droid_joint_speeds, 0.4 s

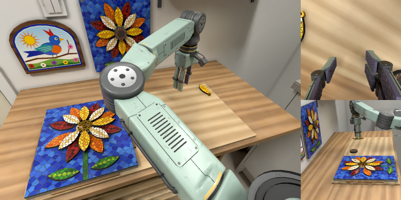R joints -31 106 81 87 74 100 95, 753 -134 91, -1 0 -100, -45 89 1, 52. Torso joints 578. Base. Camera 243 180 485, 72 -24 -65, -31 -95 1

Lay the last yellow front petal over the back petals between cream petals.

[0.59, -0.03, 0.09, -0.50, 0.10, 0.02, 0.60, 0.57, 0.000, 0.000, 0.000, 0.000]
